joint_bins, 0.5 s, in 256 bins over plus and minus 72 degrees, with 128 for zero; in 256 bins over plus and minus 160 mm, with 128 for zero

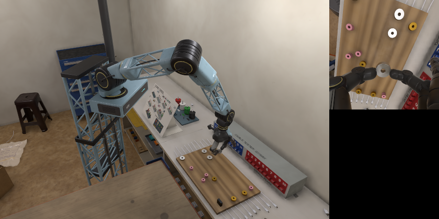R joints 15 64 32 103 -62 33 -2, 687 107 166, 0 0 -100, 50 87 0, 27, tips 0 -28 158, 30 111 168, 0 22 160, -30 110 168. Torso joints 795. Base. Camera 758 -1016 1156, -30 79 -53, 94 34 -2

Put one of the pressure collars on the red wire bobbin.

104 123 123 139 122 121 156 21 128 128 128 128 128 128 128 128 128 128 128 128 128 128 128 128
